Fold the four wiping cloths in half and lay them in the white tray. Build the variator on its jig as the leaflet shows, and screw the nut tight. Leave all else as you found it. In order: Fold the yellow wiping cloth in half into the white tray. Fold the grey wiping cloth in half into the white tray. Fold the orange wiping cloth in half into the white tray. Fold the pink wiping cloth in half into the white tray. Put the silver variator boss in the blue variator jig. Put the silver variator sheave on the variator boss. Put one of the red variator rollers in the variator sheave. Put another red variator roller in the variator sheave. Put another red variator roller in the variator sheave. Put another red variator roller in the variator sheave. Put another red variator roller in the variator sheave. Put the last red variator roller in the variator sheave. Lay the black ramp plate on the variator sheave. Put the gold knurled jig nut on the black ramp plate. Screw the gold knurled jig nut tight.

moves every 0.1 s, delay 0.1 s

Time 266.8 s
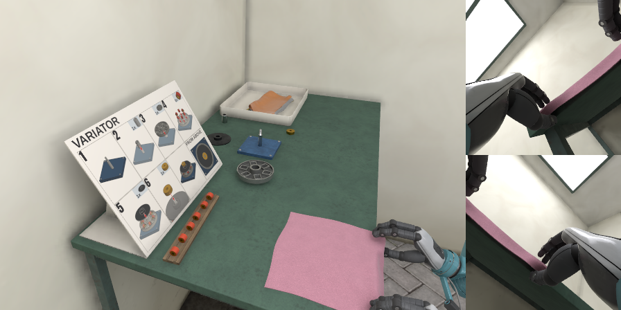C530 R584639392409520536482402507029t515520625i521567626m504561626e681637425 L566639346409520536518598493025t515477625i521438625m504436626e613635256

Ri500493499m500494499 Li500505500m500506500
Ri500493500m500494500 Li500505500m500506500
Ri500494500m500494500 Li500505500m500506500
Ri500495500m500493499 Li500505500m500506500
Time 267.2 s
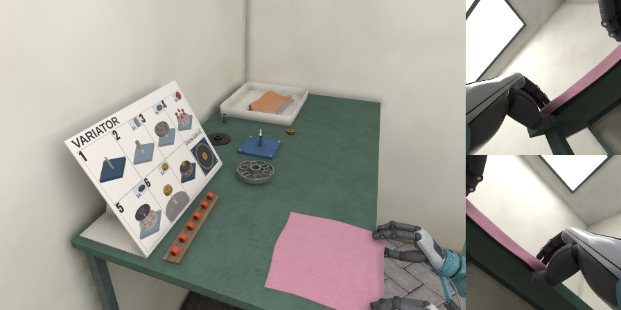C530 R584638392409519536482402507024t515519625i521560625m504555626e681637426 L566639346409520536518598493019t515477625i521444626m505443626e613635256

R500501500i500494500m500495499 Li500506499m500506499
Ri500494499m500498498 Li500507499m500507499
Ri500494499 Li500507499m500507499
Ri500494498 Lt500493499i500503499m500503498
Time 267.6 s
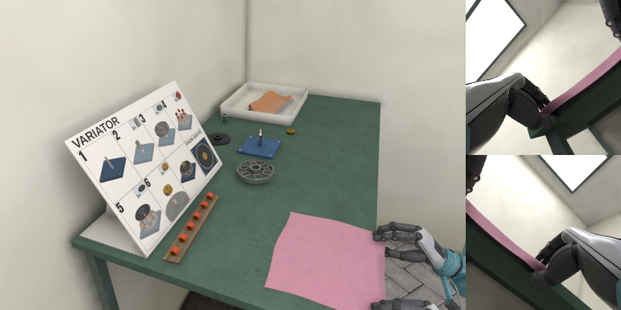C530 R584638392409519536482402507020t515518625i521553626m504554627e681637426 L566638346409519536518598493016t515478625i521447626m504447627e613635256

Ri500494499 Lt501486498i499507497m500505497
Rt500509499i500497499m500497499 Lt501481496i498511496m500507496
Rt501513498i499494498m500496498 Lt501480495i498513495m500509496
Rt501513498m500495498 Lt501480495i499514495
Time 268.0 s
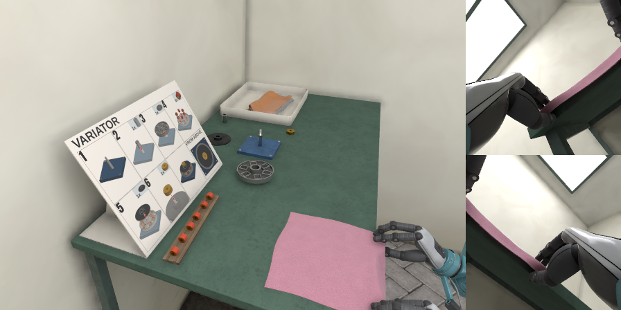C530 R584638392409519536483402507018t515519625i522552626m504553626e681637426 L566638346409519536518598493013t515475625i521448626m504447627e613635256

R500502500t501510498i499492497 L500502500t502479494i499514494m501510495
R501502500t501511498i499491497m500494498 L500502499t502478494
R502502500t501512498i499490497 L501503499
R503501499t501514497i499489496m501493497 L502502499m501510496
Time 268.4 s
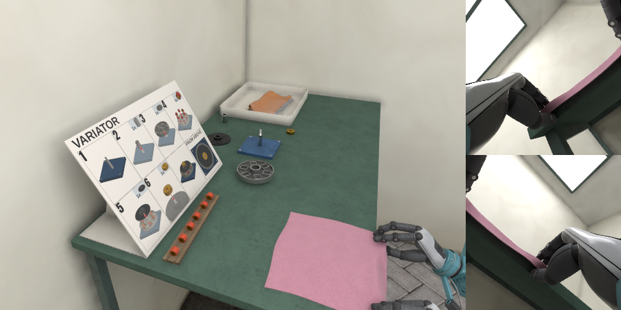C530 R584638392409519536482402507013t515525624i521553626m503553626e681637426 L566638346409519537518598493012t515475625i520448626m503448627e613635256

Rt501516497i499487496m501492497 L503502498
R503502499t501517496i499487495m501491496 L504502498
R504502499t501519495i498487494m501491496 Li501515494
R505502498t501520495i497485494m501490496 L505502497
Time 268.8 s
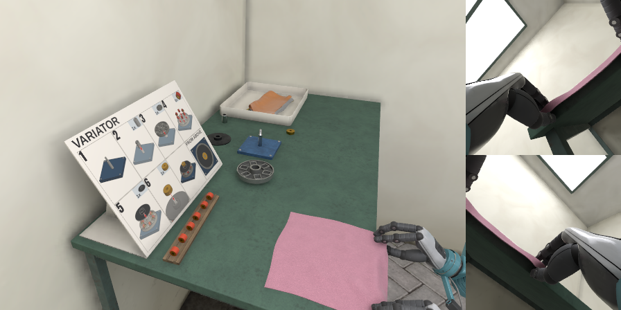C530 R585638392409519536483402507012t516525625i522552626m504552627e681637426 L566638346409519536517598493000t515466623i519451625m503450626e613635255

R506502497 L504503498
R506503498t501513496i500488495 L505503499
R503503499t501511497i501488495m500490496 L503503500t501488497m501505498
R503502499 L503503500
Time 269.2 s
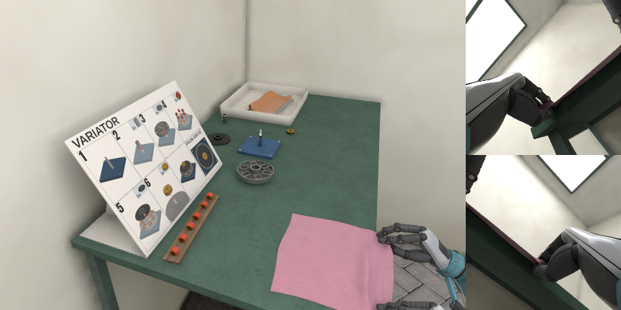C530 R586638392409519536483402507001t516534623i520547625m504551627e682637426 L568638345409519536518598493000t516464623i526452625m504455624e614635255

Rt501513496m501490495e499499502 L504502499
R503503499 Lt501487496
R502500500 L502500500
R502500499 L502500499
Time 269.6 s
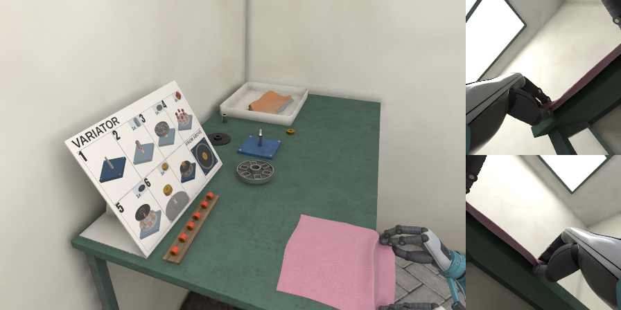C530 R587638391409519536482402507000t515533624i518546624m504545625e682637426 L569638345409520536518598493000t515464623i525454624m504456624e614635254

hold
R501500500
L500500500
hold
R500500500
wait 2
L501500500
hold
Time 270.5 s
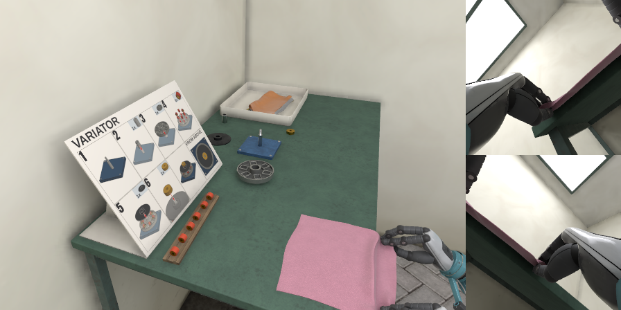C530 R588638391409519536482402507000t515533624i518546624m505545625e683637426 L569638344409520536518598493000t515464623i525454624m504456624e615635254

L500500500
hold
L499500500
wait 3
R499495500500500498500 L499495500500500498500
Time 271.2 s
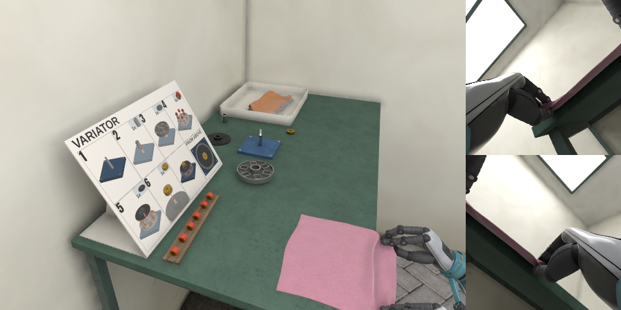C530 R588638391409519536482402507000t515533624i518546624m505545625e683637426 L569638344409520536518598493000t515464623i525454624m504456624e615635254

R499490500499500497500 L499490500499500497500e495495497
R498483501498500496500 L498484501498500496500
R496478502498500494500 L497479501497500494500
R495474502497500492500 L496473502497500493500
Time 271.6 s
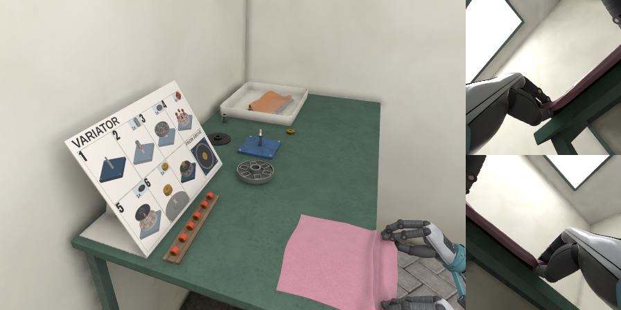C530 R587633391410525536477403509000t515533624i518546624m505545625e683636427 L568633345410525536523597491000t515464623i525454624m504456624e613634253

R494471502497500492500 L494470502497500492500
R493470503497500492500e489492507 L492471503497500492500e487491501
R491470504497499492500e485490507 L491471504497500492500e485490504
R489472505497499492500e484490506 L490471505497500492500e485490507
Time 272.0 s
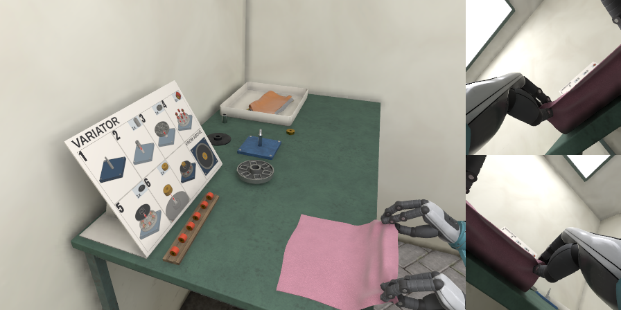C530 R585621392414537534466407514000t515533624i518546624m505545625e680634430 L566621346414537534534593486000t515464623i525454624m504456624e609630252

R487472506497499492500e482489504 L489471505497499492500e485490510
R486472506497500492500e480487503 L487472506497499492500e484489513
R485472507497500492500 L486473506497499492500e483487515
R485472507497499492500 L486473507497499492500e482486516
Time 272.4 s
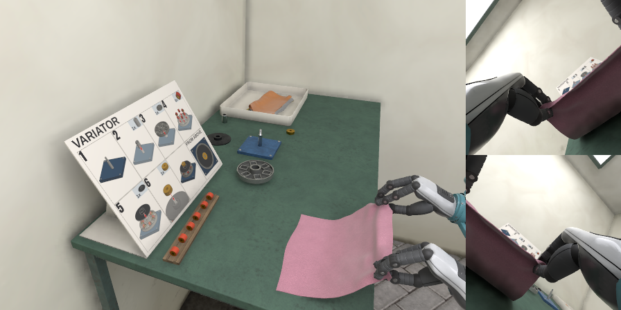C530 R579610395419549532455413518000t515533624i518546624m505545625e673629432 L561610348418549531545587482000t515464623i525454624m504456624e603626257

R485473508497499492500 L486472507497499492500e482485518
R485473508497499492500 L486472507498499492500e482484519
R485472508497499492500 L487473507498499492500e483482519
R486472508497499492500 L488472507497499492500
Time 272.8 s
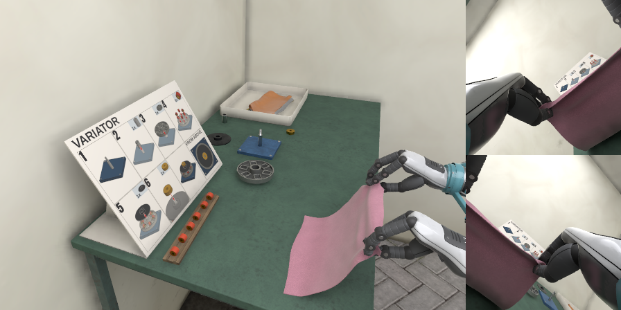C530 R573598398425560528444420521000t515533624i518546624m505545625e663622434 L555598351424559528556581479000t515464623i525454624m504456624e595619264

R487472508497499492500 L489472507497499492500
R487473508497499492500 L490473507497499492500
R487472509497498492500 L489473507497499492500
R488472510497498492500 L490472508498499492500
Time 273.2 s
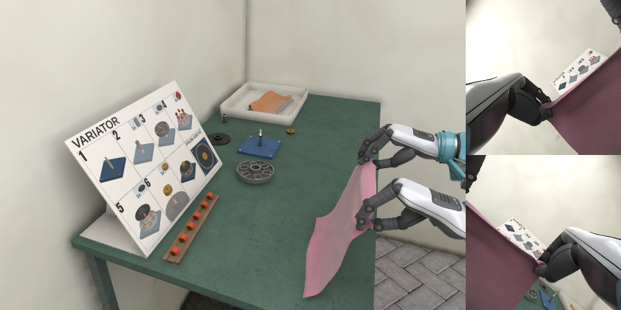C530 R567587401432569524435428523000t515533624i518546624m505545625e654612434 L551587354432569524565572477000t515464623i525454624m504456624e589611274

R488472510498499492500e484472502 L491472510498498492500
R488473511498499492500 L491472510497498492500
R489473512497498492500 L491473510497498492500e492469524
R489473512497498492500 L492473511498498492500e494468523
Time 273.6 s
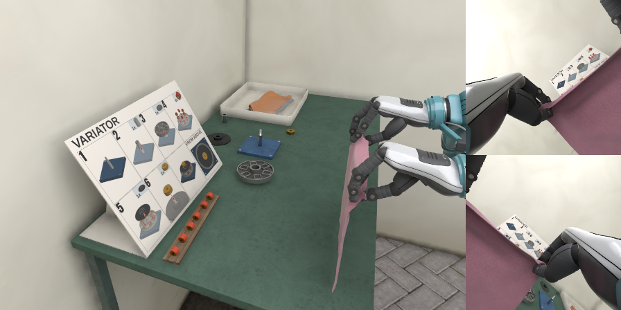C530 R562576406441578520426437524000t516533624i518546624m505545625e647601434 L547575358440578519574563476000t515464623i525454624m504456624e585600285

R489473512498498492500 L492473511498498492500e495465519
R490475511498498493500 L493475510498499492500e496463513
R492478510498498494500 L494479509498499494500e497465509
R494484508498499496500 L496484507499499496500e498473506
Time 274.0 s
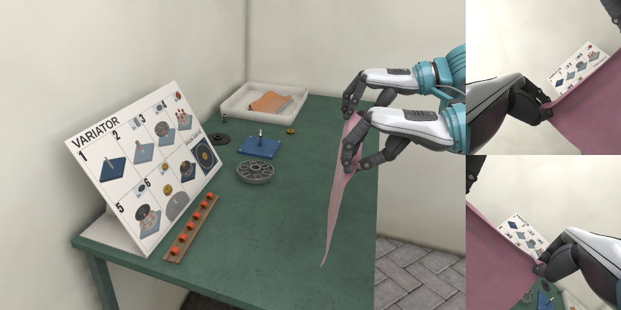C530 R559565411449585515419447524000t516533624i518546624m505545625e642589434 L544565363450585515582552475000t515464623i525454624m504456624e583586293

R495489505499499497500 L497489505500499497500e499482504
Le500490502
R500498501 L500498500500500499500
hold
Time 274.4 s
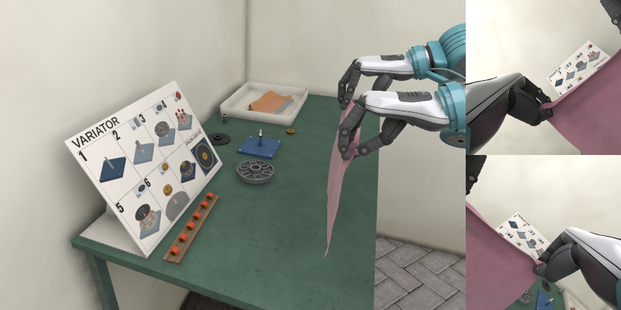C530 R557561412453587513416451524000t516533624i518546624m505545625e640583433 L543561364453587513584549476000t515464623i525454624m504456624e582577295

hold
hold
L500500500
hold
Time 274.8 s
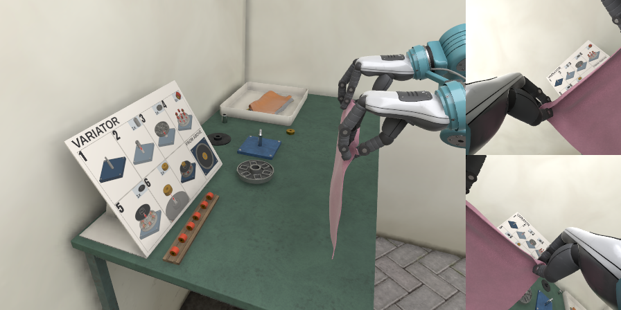C530 R557561412452587513416451524000t516533624i518546624m505545625e640583433 L543561364453587513584549476000t515464623i525454624m504456624e582577295

hold
hold
hold
hold
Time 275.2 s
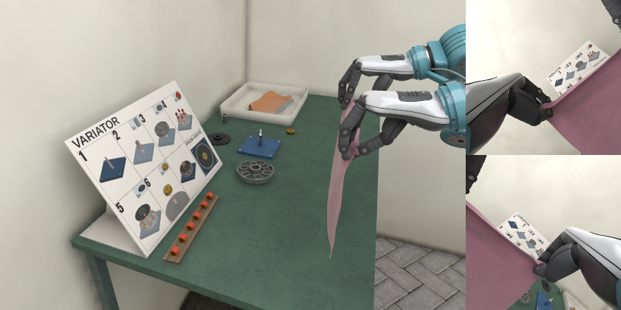C530 R557561413452587513416451524000t516533624i518546624m505545625e640583433 L543561364453587513584549476000t515464623i525454624m504456624e582577295

hold
hold
hold
hold
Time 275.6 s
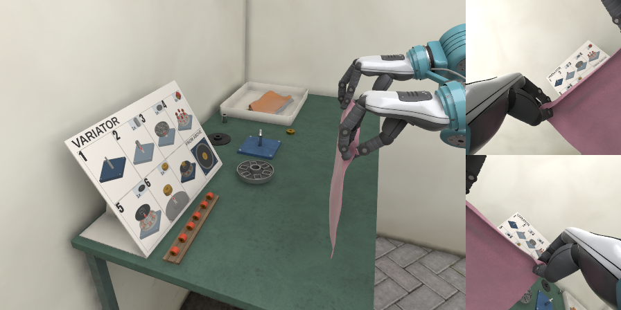C530 R557561413452587513416451524000t516533624i518546624m505545625e640583433 L543561364453587513584549476000t515464623i525454624m504456624e582577295

hold
hold
hold
hold
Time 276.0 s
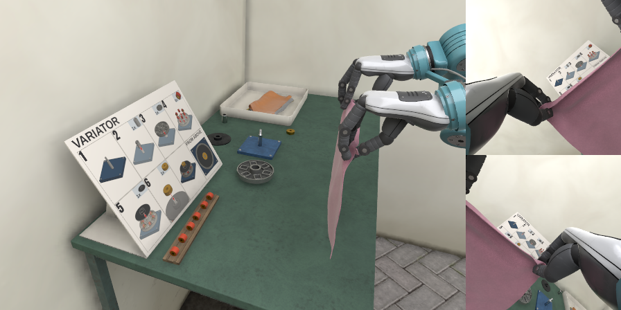C530 R557561413452587513416451524000t516533624i518546624m505545625e640583433 L543561364453587513584549476000t515464623i525454624m504456624e582577295

hold
hold
hold
B502498499
B507493496
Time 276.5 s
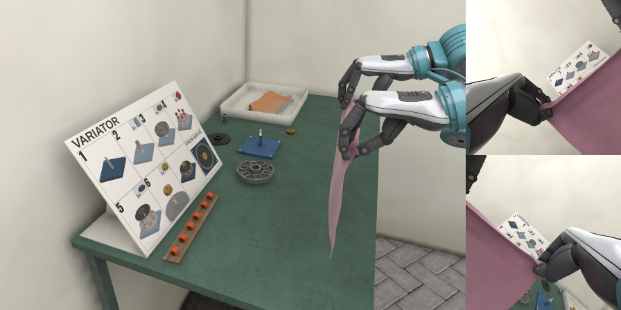C530 R557561413452587513416451524000t516533624i518546624m505545625e640583433 L543561364453587513584549476000t515464623i525454624m504456624e582577295

B512487493
B517481491
B522476488
B527472485
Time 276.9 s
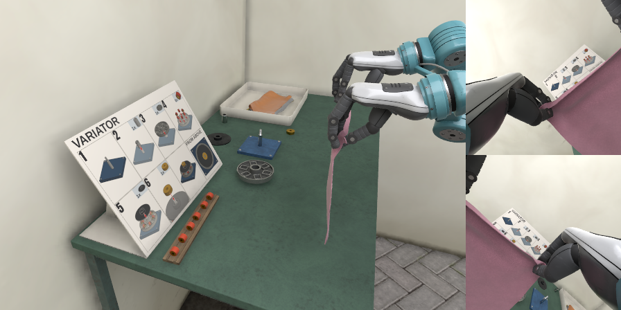C530 R556561424453587514417451526000t516533624i518546624m505545625e640583440 L541561376453587514583549474000t515464623i525454624m504456624e579577304

B532467483
B535463481
B538459479
B541456477
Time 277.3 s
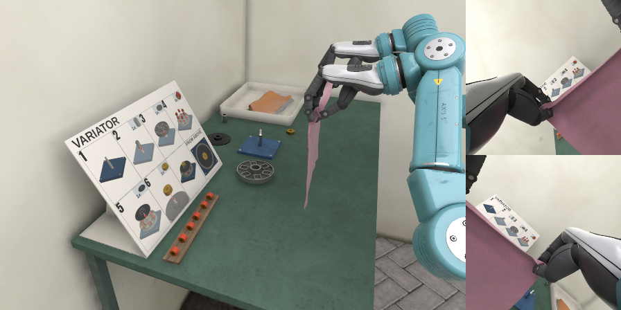C530 R555561452454587517418451530000t516533624i518546624m505545625e639583462 L537561405454587517582549469000t515464623i525454624m504456624e572577329

B544453476
B545451475
B546449474
B547449474
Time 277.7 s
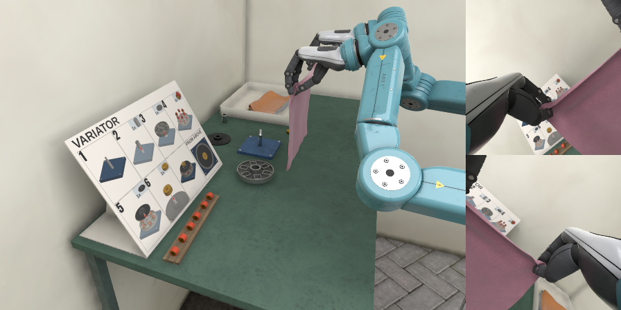C530 R555561490455587520421451536000t516533624i518546624m505545625e640583493 L534561444456587520579549463000t515464623i525454624m504456624e563577365

B547449474
B547449474
B546450474
B544452475
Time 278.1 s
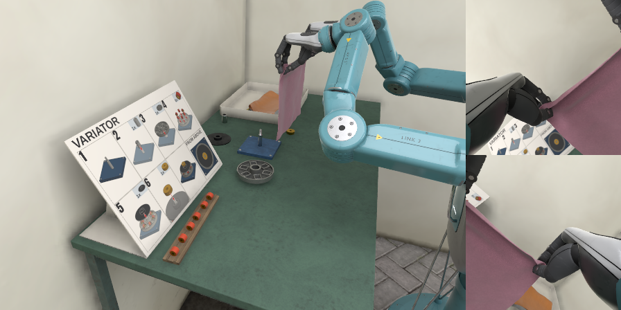C530 R559561531457587524424451543000t516533624i518546624m505545625e643583527 L534561487457587524576549457000t515464623i525454624m504456624e556577405

B542455477
B539458479
B536462480
B532466482
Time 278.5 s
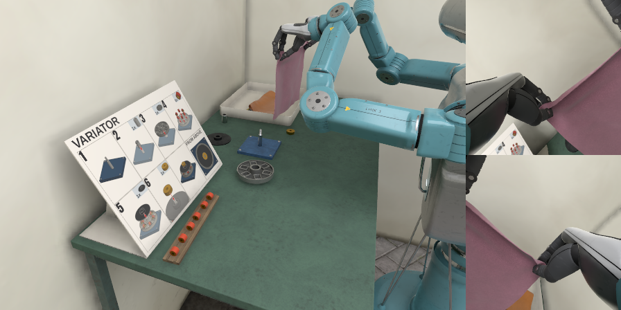C530 R564561566459587527427451548000t516533624i518546624m505545625e649583557 L537561524459587527573549452000t515464623i525454624m504456624e553577442

B528470485
B524474487
Li495509496 B519480489
B514486492
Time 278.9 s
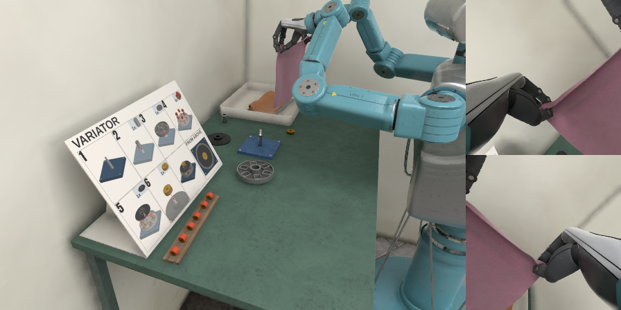C530 R570561588460587528430451551000t516533624i518546624m505545625e654583577 L540561548460587528571549448000t515464623i525454624m504456624e553577467

B508491496
Li495509496
hold
hold
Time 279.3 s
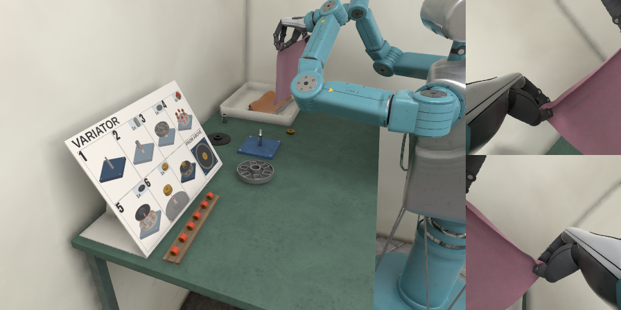C530 R571561594460587529430451552000t516533624i518546624m505545625e656583583 L541561553461587529570549448000t515464623i523453625m504456624e553577475

Li497510495
hold
Li498511495
hold
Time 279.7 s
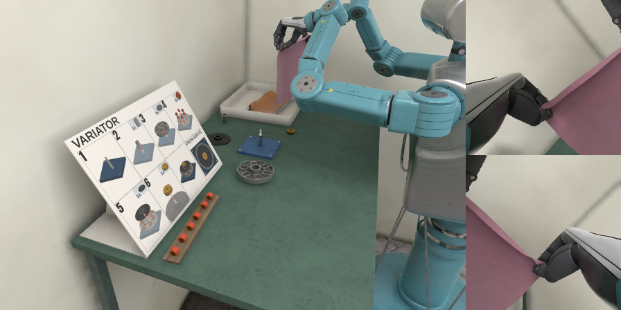C530 R571561593460587529430451552000t516533624i518546624m505545625e656583583 L541561553461587529570549448000t514464623i520452625m504456624e553577474

hold
hold
R500500500
hold
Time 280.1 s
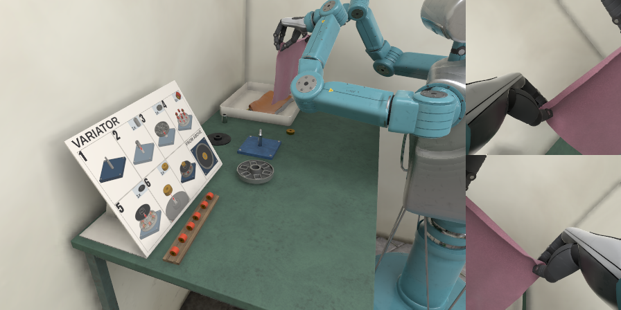C530 R571561593460587529430451552000t516533624i518546624m505545625e656583583 L541561553461587529570549448000t514464624i518452625m504456624e553577474

L500500500
hold
hold
hold
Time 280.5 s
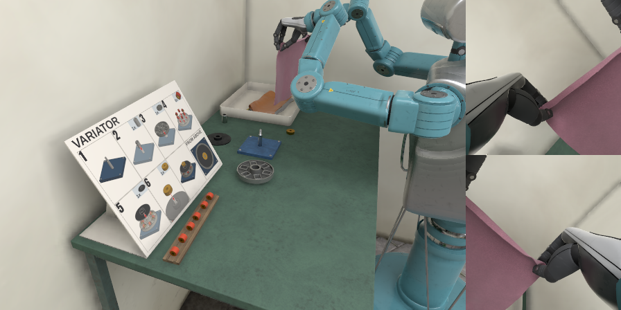C530 R571561593460587529430451552000t516533624i518546624m505545625e656583583 L541561553461587529570549448000t514464624i518452625m504456624e553577474

hold
hold
hold
hold
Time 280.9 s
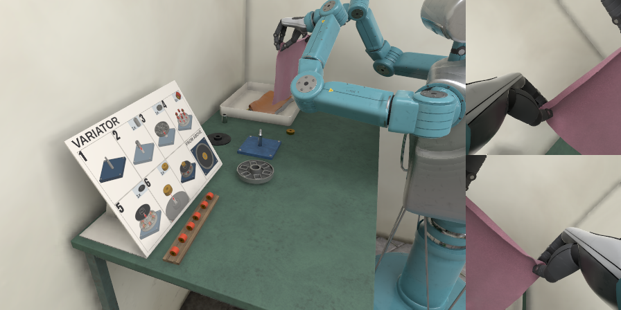C530 R571561593460587529430451552000t516533624i518546624m505545625e656583583 L541561553461587529570549448000t514464624i518452625m504456624e553577474

hold
hold
hold
hold
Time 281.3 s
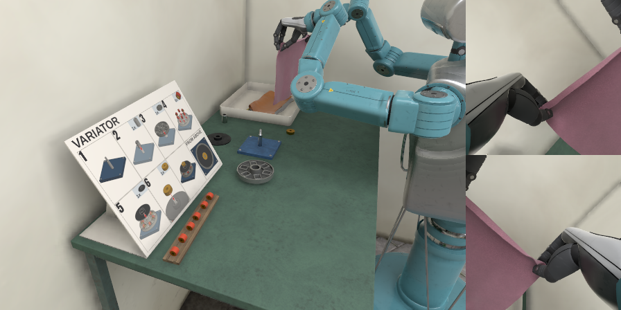C530 R571561593460587529430451552000t516533624i518546624m505545625e656583583 L541561553461587529570549448000t514464624i518452625m504456624e553577474

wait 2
R500501502 L501501501
R501503504500499500500 L502503502500499500500e499496499
R502504506499498499500 L503505504499498499500e500493500
R502505507499498499500 L504505506e502493503
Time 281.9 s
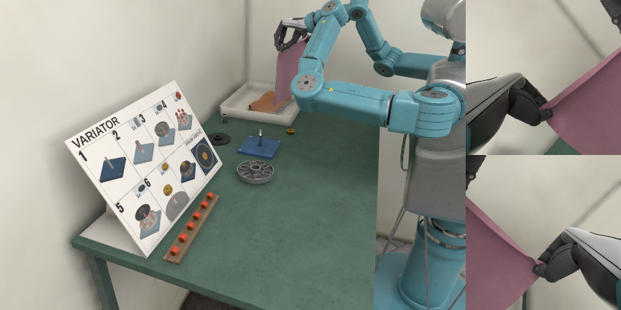C530 R571562594460587529430451551000t516533624i518546624m505545625e656584583 L542562554461587528571549449000t514464624i518452625m504456624e553576474

R501507509499498499500 L505506507499498499500e503495504
R501509511499498499500 L505508508499497499500e503495504
R502508511499497498500 L506508508499497498500e504495505
R503507511500497498500 L506508508e504496506
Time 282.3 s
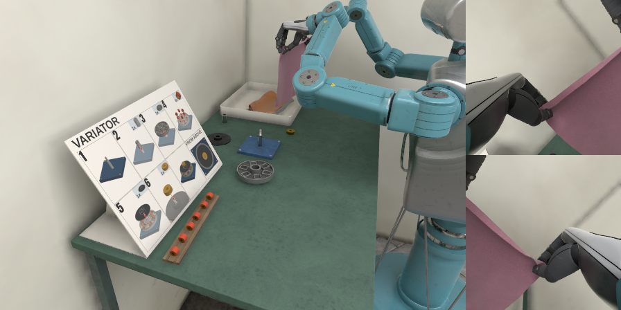C530 R572565598461588526427453550000t516533624i518546624m505545625e659585584 L544565557461589525573546450000t514464624i518452625m504456624e554574476

R502508511500497499500 L506508508500498499500e505496507
R501509511499497499500 L506508508499497499500e505495506
R502508511499498499500 L506508508499497499500e506494507
R502507511499498499500 L506508508499497498500e506495507
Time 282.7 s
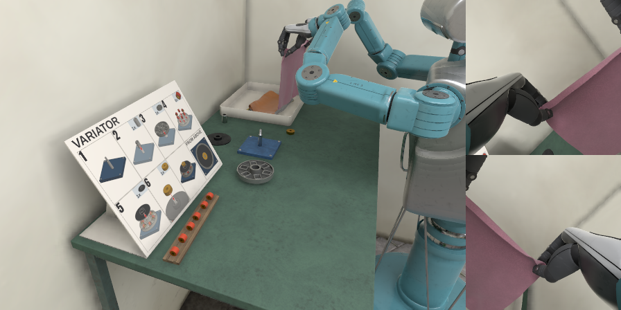C530 R573569603462589523424455547000t516533624i518546624m505545625e661587585 L547568560462590523576545453000t514464624i518452625m504456624e556572478

R502508511499497498500 L505508508499497498500e507497508
R502509511499497498500 L506508508499497499500
R502508510499498499500 L506507507500498499500
R502506509499498499500 L504506506500498499500
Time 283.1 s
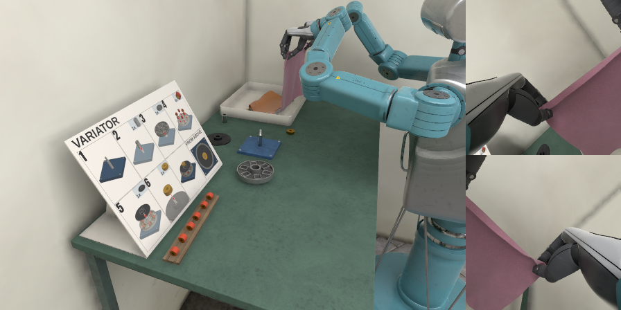C530 R574572607463591521421458545000t516533624i518546624m505545625e664588586 L549572563463591520579542456000t514464624i518452625m504456624e559570482

R501504506 L503505505
R501503505500499499500 L502504503499499499500
hold
L500500500500500500500
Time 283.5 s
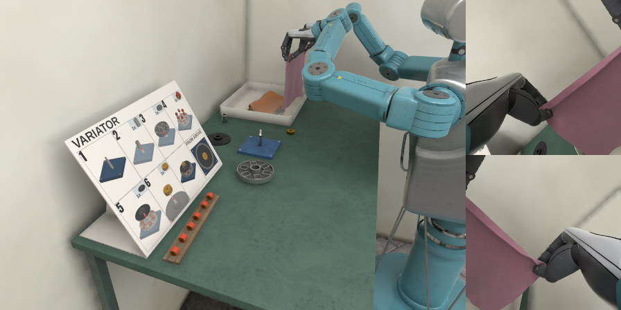C530 R574574609464591519420459543000t516533624i518546624m505545625e665589587 L551574565464591519580541457000t514464624i518452625m504456624e562571484

hold
L500500500
hold
hold
hold
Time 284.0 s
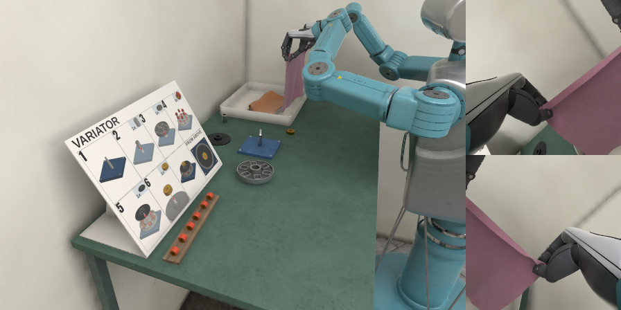C530 R574574610464591519420459543000t516533624i518546624m505545625e665589587 L551574565464591519580541457000t514464624i518452625m504456624e562571484

hold
R500503500 L499502500
R499505500 L498504500
R498507501500499501500 L497507501
R496508502 L496508502
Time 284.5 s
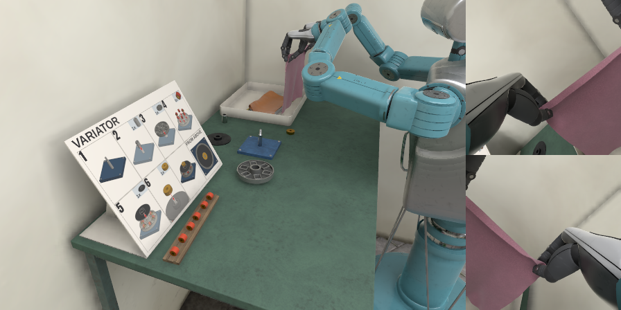C530 R574575609464591519420459543000t516533624i518546624m505545625e665589586 L550575565464591519580541457000t514464624i518452625m504456624e561572484

R492508504 L492508503500500501500
R488507506501500501500 L489507505
R487507507 L487507506501500501500
R488507507501500502500 L487507507501500502500
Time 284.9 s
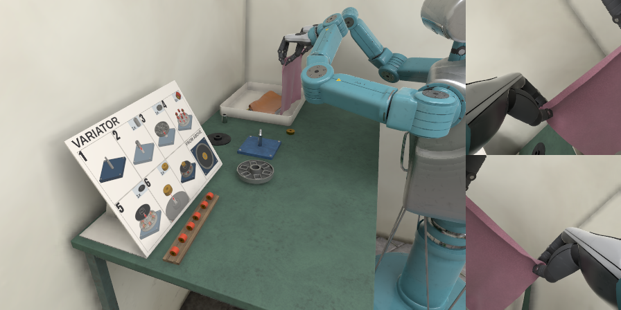C530 R571578611462591519420458542000t516533624i518546624m505545625e664591586 L547578567463591519580542457000t514464624i518452625m504456624e561574484

R488506507 L487506507501500502500
R488506507501500502500 L488505506501500502500
R487505506501500502500 L488506506501500502500
R488506506501500502500 L487507506501500502500
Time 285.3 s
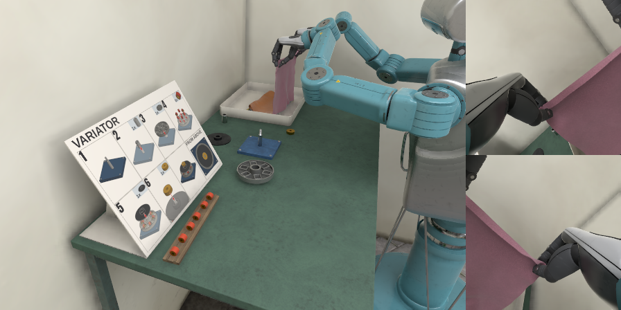C530 R566581614460590520421455542000t516533624i518546624m505545625e661592584 L542581570461590520579544458000t514464624i518452625m504456624e561575484

R488507506501500502500 L488507506502500502500
R489508506502500503500 L489507506502500503500
R489509506502500503500 L489508505501500503500
R490509506501500503500 L489509505501501503500e498502498
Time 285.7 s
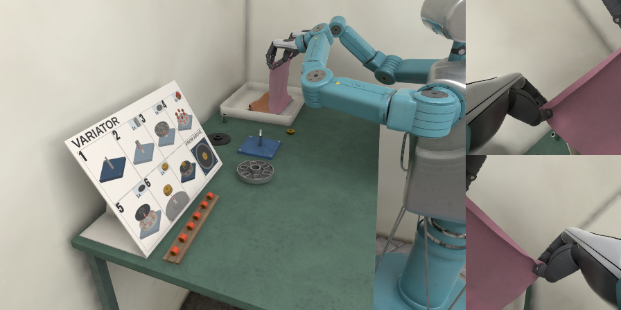C530 R560584617457588522422452541000t516533624i518546624m505545625e659592583 L537584573458588522578548459000t514464624i518452625m504456624e561577484

R490510505501500503500 L490509505502501503500
R490510505502500503500 L490510505502500503500
R490511505502501503500 L490511505502500503500
R491511505502501503500 L490511505502500503500
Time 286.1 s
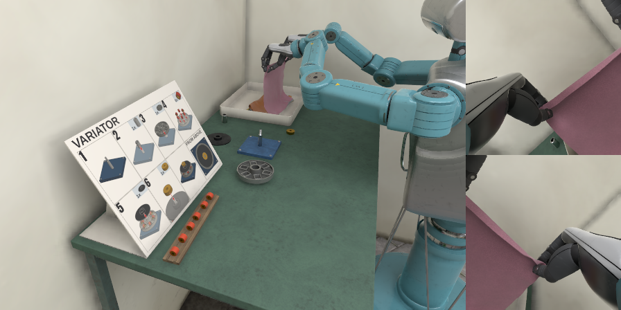C530 R556588619454586524424448540000t516533624i518546624m505545625e657594581 L532587575454586524575552459000t514464624i518452625m504456624e561578483

R491511505501500503500 L491511504
R492512505501500503500 L492512504501500503500
R492512505502500503500 L492513504501500503500
R492512504502500503500 L492513504502500503500
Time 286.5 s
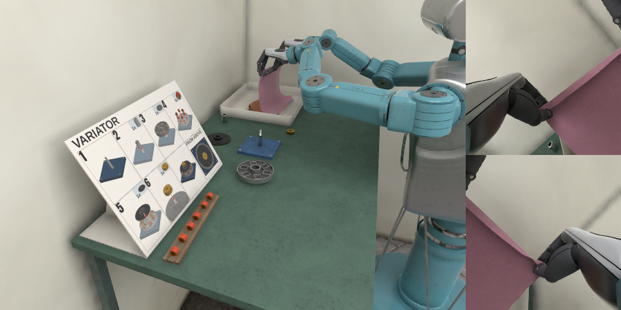C530 R552592621450583526427444539000t516533624i518546624m505545625e656596579 L528592577451583525573555461000t514464624i518452625m504456624e561581483

R493512504502500503500 L492512504502500503500
R493513504501500503500 L492512503502500503500
R493514504501500502500 L493513503501500503500
R493514504501500502500 L493514503501500502500
